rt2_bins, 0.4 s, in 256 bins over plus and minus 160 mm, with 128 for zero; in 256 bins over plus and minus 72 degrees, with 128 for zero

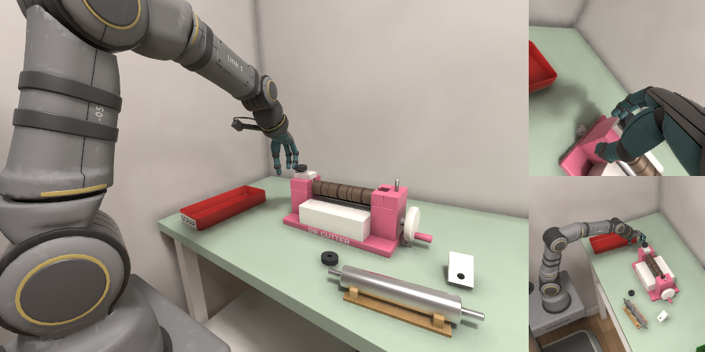R 540 52 148, 0 0 -100, 100 5 0, 46, tips 13 12 104, 18 67 105, 5 75 106. Base. Camera 21 -308 313, 74 61 -28, 62 -78 -8

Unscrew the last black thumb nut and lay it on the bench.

0 136 92 129 128 128 128 130 128 128 128 128 128 128 128 126 128 128 128 128
